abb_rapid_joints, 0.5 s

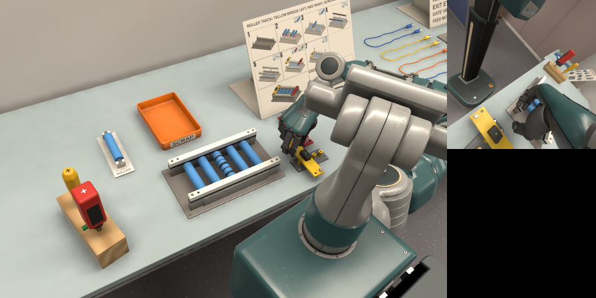R joints 73 92 -78 112 126 -79 -85, 343 -313 97, 1 1 -100, -18 98 1, 29, tips 14 25 125, 24 69 126, 6 69 125, -10 40 66, -21 39 59. Torso joints 680. Base. Camera -61 294 865, 50 -43 -75, -61 -79 6
MoveAbsJ [72.8,91.7,-78.1,112.4,125.9,-79.2,-85.1], vmax, fine, tool0;
g_MoveTo 29.4;
Set_thumb [14.4,24.6,124.8];
Set_index [23.7,68.8,125.7];
Set_middle [6.5,69.2,125.3];
Set_ring [-9.9,40.5,66.1];
Set_little [-21.2,39.5,59.4];
Set_torso [679.6];
Set_base [0.0,0.0,0.0];

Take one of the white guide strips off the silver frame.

MoveAbsJ [79.6,61.5,-82.5,110.7,121.4,-97.0,-99.0], vmax, fine, tool0;
g_MoveTo 28.9;
Set_thumb [14.6,24.7,124.9];
Set_index [23.7,68.9,125.7];
Set_middle [6.4,69.0,126.0];
Set_ring [-10.0,40.5,66.2];
Set_little [-21.7,39.4,58.7];
Set_torso [681.7];
